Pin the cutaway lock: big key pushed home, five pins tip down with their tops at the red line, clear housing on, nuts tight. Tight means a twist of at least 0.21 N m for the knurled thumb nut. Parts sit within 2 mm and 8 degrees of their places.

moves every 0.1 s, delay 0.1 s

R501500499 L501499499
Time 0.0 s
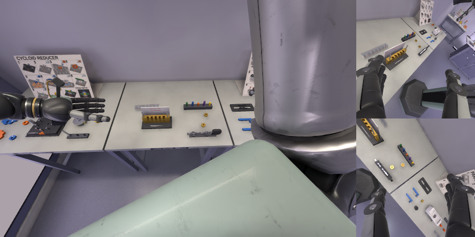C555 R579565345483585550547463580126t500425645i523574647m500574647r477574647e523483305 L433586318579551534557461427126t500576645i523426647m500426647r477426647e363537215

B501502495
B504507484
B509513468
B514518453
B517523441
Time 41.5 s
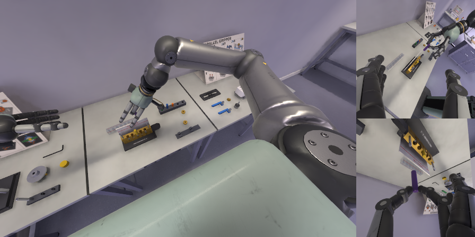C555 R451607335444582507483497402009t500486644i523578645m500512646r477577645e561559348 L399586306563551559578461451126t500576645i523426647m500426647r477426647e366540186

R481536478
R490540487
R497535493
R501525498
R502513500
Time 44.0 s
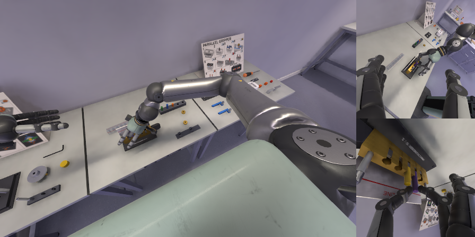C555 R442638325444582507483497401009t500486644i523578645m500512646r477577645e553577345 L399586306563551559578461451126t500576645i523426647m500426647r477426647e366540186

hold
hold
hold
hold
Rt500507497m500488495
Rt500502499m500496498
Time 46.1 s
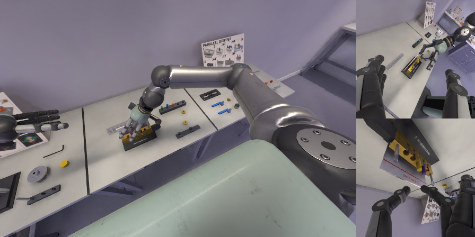C555 R450624334444583507484497401021t500480644i523596634m500519647r477597634e560570347 L399586306563551559578461451126t500576645i523426647m500426647r477426647e366540186

R537500542500500499500r500504497
R537503542500500499500
R536507541500500498500i500502499e531495493
R536512541e528497492
R536517540500499499500e524499492
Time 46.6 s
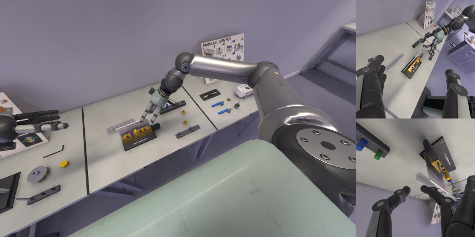C555 R468626357446584507484497401021t500480644i523603629m500519647r477602629e579567344 L399586306563551559578461451126t500576645i523426647m500426647r477426647e366540185

R535522537500499499500
R534524538500500499500
R533526537500500499500i500502498
R531525535500500499500
R527522531500500499500
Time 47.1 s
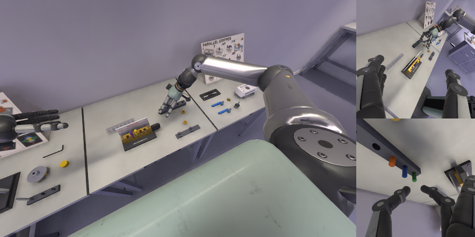C555 R486638378448585505485497401021t500480644i523601631m500519647r477602629e589567340 L398586306563551559578461451126t500576645i523426647m500426647r477426647e366540185

R521516522
R513509513
R507504506
R503501502
hold
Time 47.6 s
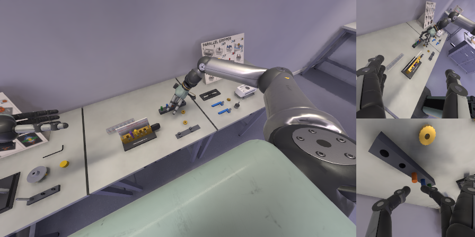C555 R494645387448585505485497401021t500480644i523601631m500519647r477602629e590569339 L399586306563551559578461451126t500576645i523426647m500426647r477426647e366540185

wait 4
R500499499
hold
hold
hold
R501506499
R500513499
R500515499
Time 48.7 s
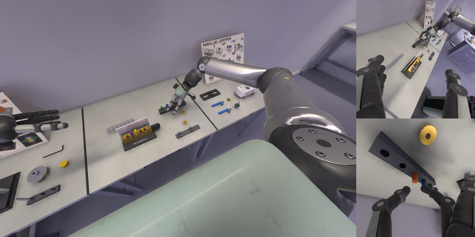C555 R494646387448585505485497401021t500480644i523601631m500519647r477602629e590570339 L399586306563551559578461451126t500576645i523426647m500426647r477426647e366540185

R501512499
R501506498
hold
hold
hold
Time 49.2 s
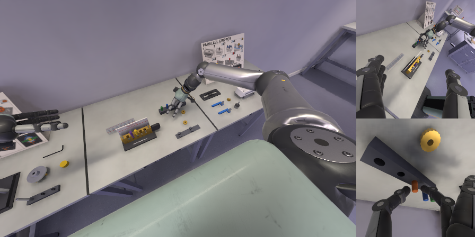C555 R494651387448585505485497401021t500480644i523601631m500519647r477602629e589572339 L399586306563551559578461451126t500576645i523426647m500426647r477426647e366540185

R501500500i500502498m500498500
Rt500504501m500495500
Rm500495500
Rt500504500i500502498m500495500
Rt500505500m500494500
Rt500506500m500495500
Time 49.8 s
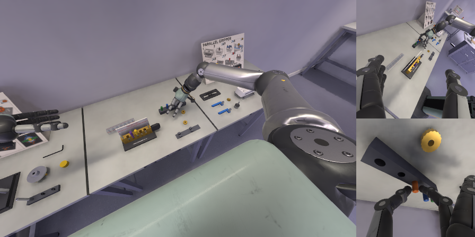C555 R494651387448585505485497401014t500483645i523601631m500514647r477602629e589572339 L399586306563551559578461451126t500576645i523426647m500426647r477426647e366540185

R501499499t500501499m500498499
Rt500504498i500501499m500492496r500499501
Rt500507496i500498501m500486493r500494505
Rt500511495i500495504m500483492
R501497499t500510496i500494505r500494505
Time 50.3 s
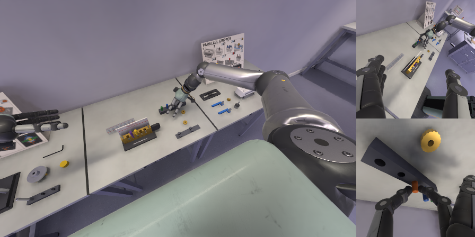C555 R494651387448585505485497401010t500485645i523599633m500512646r477601631e589572339 L399586306563551559578461451126t500576645i523426647m500426647r477426647e366540185

R500486499t500510496i500495504r500494505
R499473498i500497502r500493505
R494462491i500497502r500493505
R489457482
R486456478500500499500i500497502r500494503e500482503
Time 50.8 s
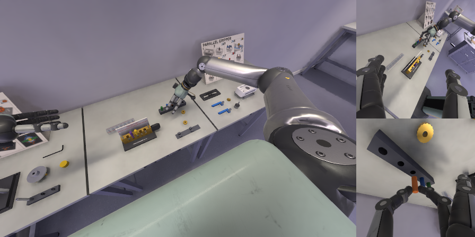C555 R493641385448585506485497401009t500485644i523590639m500511646r477591639e591568339 L399586306563551559578461451126t500576645i523426647m500426647r477426647e366540185

R484455476
R481460471r500496502
R477468466r500494503
R474477462
R472486459
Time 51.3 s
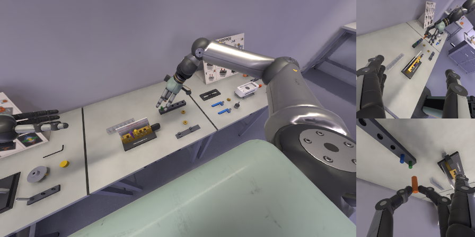C555 R483620371449586506484497401009t500485644i523587641m500511646r477584642e589561341 L399586306563551559578461451126t500576645i523426647m500426647r477426647e366540185

R470493456r500496502
R470498457
R470500456
R471502456e467503508
R475511461e471505506
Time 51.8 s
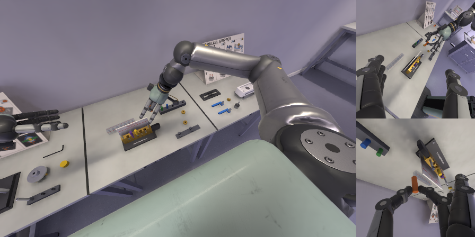C555 R467617348449586506484497401009t500485644i523587641m500511646r477578645e576562345 L399586306563551559578461451126t500576645i523426647m500426647r477426647e366540186

R478521467
R487526480
R497523492
R501515498
R502506500
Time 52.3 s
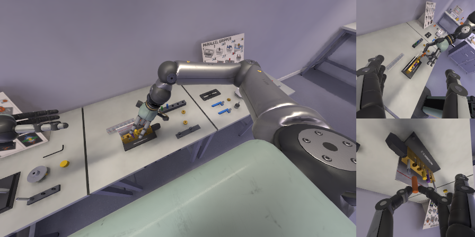C555 R457627334449586506485497401009t500485644i523587641m500511646r477578645e566567346 L399586306563551559578461451126t500576645i523426647m500426647r477426647e366540186

hold
hold
R501499499
hold
hold
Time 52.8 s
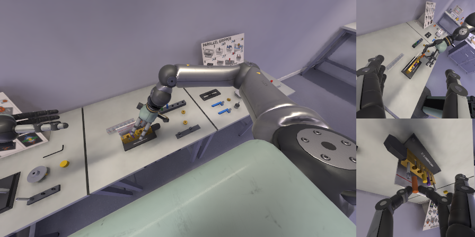C555 R457629334449586506485497401009t500485644i523587641m500511646r477578645e566569346 L399586306563551559578461451126t500576645i523426647m500426647r477426647e366540186

hold
hold
hold
R502499500
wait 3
R501505499
R501511498
R502514498
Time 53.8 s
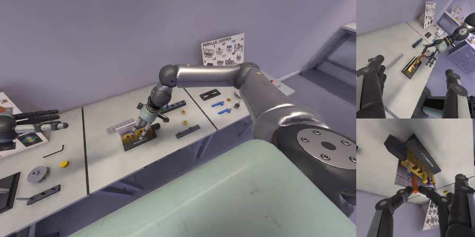C555 R457630334449586506485497401009t500485644i523587641m500511646r477578645e566569346 L399586306563551559578461451126t500576645i523426647m500426647r477426647e366540186

R502513498
R501511499
R501511499
R501511498
R501509498
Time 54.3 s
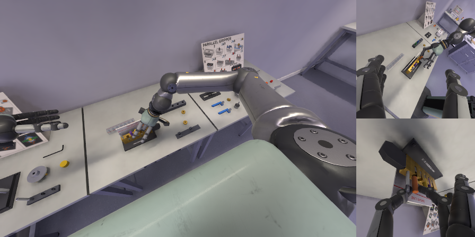C555 R457637334449586506485497401009t500485644i523587641m500511646r477578645e566573345 L399586306563551559578461451126t500576645i523426647m500426647r477426647e366540186

R502506499
R502502499
hold
hold
Rt500505498m500492497
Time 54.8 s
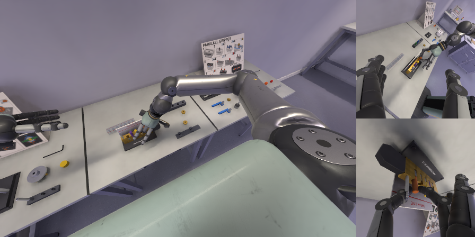C555 R457640333449586506485497401009t500485644i523587641m500511646r477578645e567575344 L399586306563551559578461451126t500576645i523426647m500426647r477426647e366540185

Rt500501500m500499500
Rt500499500m500501500
hold
Rt500499500m500501500
Rt500499500
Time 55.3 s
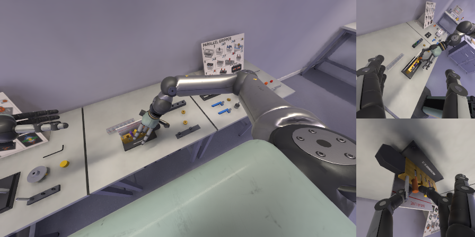C555 R457640333449586506485497401012t500483645i523587641m500513647r477578645e567575344 L399586306563551559578461451126t500576645i523426647m500426647r477426647e366540185

Rt500496499m500504499
Rt500495499
Rm500503500
Rt500498500i500504498m500503500r500506497
R501492500
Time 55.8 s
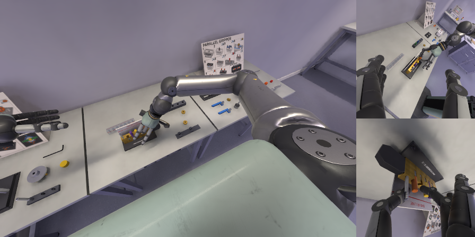C555 R457640333449586506485497401020t500480644i523587641m500517646r477578645e567575344 L399586306563551559578461451126t500576645i523426647m500426647r477426647e366540186

R501479501m500501500
R504468506t500500501
R510463514500500501500i500504497r500509495
R517470525r500513491
R523483535500501501500i500510492m500501500r500513491
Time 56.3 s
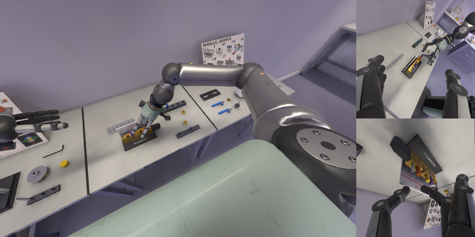C555 R460626338448585506485497401022t500479645i523590639m500518646r477588641e569569346 L399586306563551559578461451126t500576645i523426647m500426647r477426647e366540186

R526495541i500510492r500511492e528491495
R527503542i500508494r500508494
R525508540500500501500r500505496
R524515538i500504497
R523521537501501501500i500504496r500501499
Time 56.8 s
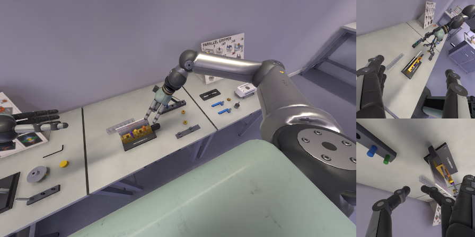C555 R472626360447585506484497401022t500479645i523598633m500519646r477602630e582565343 L398586306563551559578461451126t500576645i523426647m500426647r477426647e366540185

R522524536501501501500i500504496
R522525533500501501500
R520523530i500503498
R516519524501500501500r500502498
R511512516501500501500i500504496
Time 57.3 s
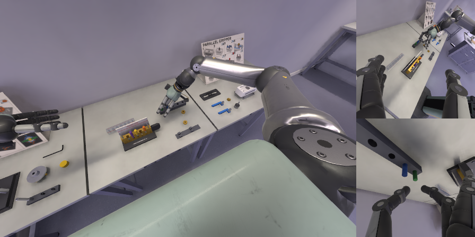C555 R483639379446584507483497402022t500479645i523600632m500519646r477601631e588569340 L398586306563551559578461451126t500576645i523426647m500426647r477426647e366540185

R507507508i500502498
R503502504
R501500501
hold
R501500499
hold
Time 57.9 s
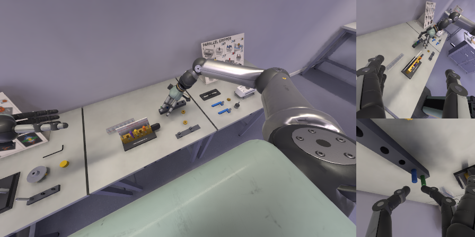C555 R485642382445583507483497402022t500479645i523602629m500519646r477601631e588570340 L399586306563551559578461451126t500576645i523426647m500426647r477426647e366540185

hold
hold
R500505500
R499512500
R499515499
R500512499
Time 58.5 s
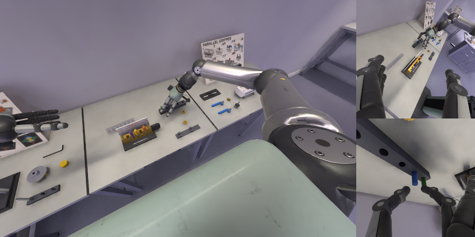C555 R485645383445583507483497402022t500479645i523602629m500519646r477601631e588571340 L399586306563551559578461451126t500576645i523426647m500426647r477426647e366540185

R501506500
hold
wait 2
Rt500504500m500497500r500502498
Rt500505500m500496500
Rt500505500
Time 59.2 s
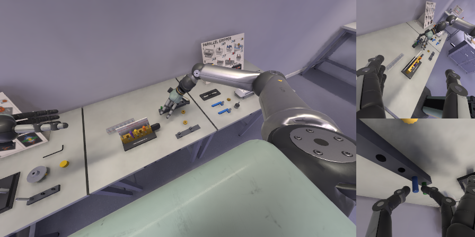C555 R485648383445583507483497402022t500480645i523602629m500519646r477601631e587573339 L399586306563551559578461451126t500576645i523426647m500426647r477426647e366540185

Rt500505500m500496500r500502498
Rt500505500m500496500
Rt500505500m500496500
Rt500501500m500499500
Rt500504498i500498502m500493497r500501499
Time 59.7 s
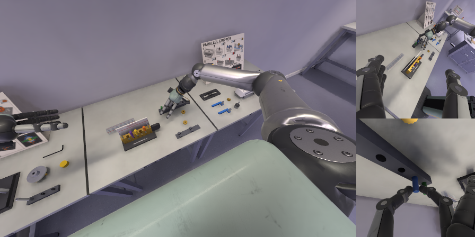C555 R485648383445583507483497402011t500486645i523602629m500515647r477600631e587573339 L399586306563551559578461451126t500576645i523426647m500426647r477426647e366540185

Rt500508496i500494505m500487494r500498502
Rt500510495m500484493r500495504
R500492499i500494505r500493505
R500480498t500510496i500494505r500493505
R498468494i500493505r500493505
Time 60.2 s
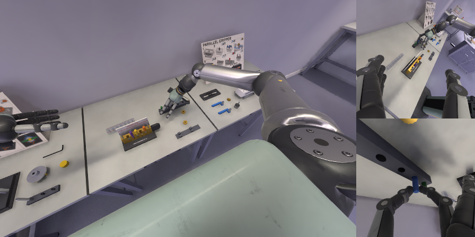C555 R485647382445583507483497402009t500487644i523597634m500513646r477595635e587572339 L399586306563551559578461451126t500576645i523426647m500426647r477426647e366540185

R493459488i500493505m500484494r500493504e501484503
R489456482r500493504e499482504
R487454478i500494503r500495503e496483505
R485459474r500494503e494485505
R481464469
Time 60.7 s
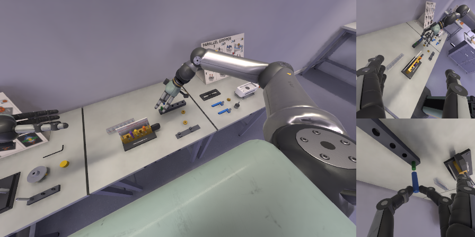C555 R480627375445583508483497402008t500487644i523588640m500513646r477585642e588564341 L399586306563551559578461451126t500576645i523426647m500426647r477426647e366540185

R477471464i500494503
R474481460i500494503r500496502
R473490457
R472496455
R472499456
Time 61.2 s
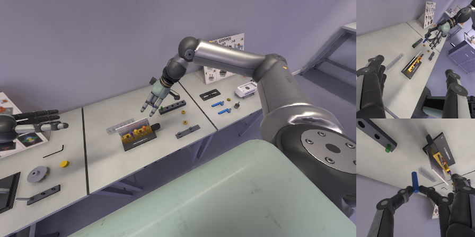C555 R468614356446584507483497402008t500487644i523580644m500513646r477579645e580560344 L399586306563551559578461451126t500576645i523426647m500426647r477426647e366540186

R473502456
R475511459499500501500
R480524466
R487530477
R495528489e494514498
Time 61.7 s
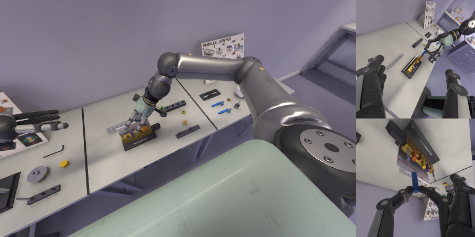C555 R454619334445583507482497402008t500487644i523579645m500513646r477578645e564565347 L399586306563551559578461451126t500576645i523426647m500426647r477426647e366540186

R500520496e500510498
R502509499
hold
R501500499
R501500499
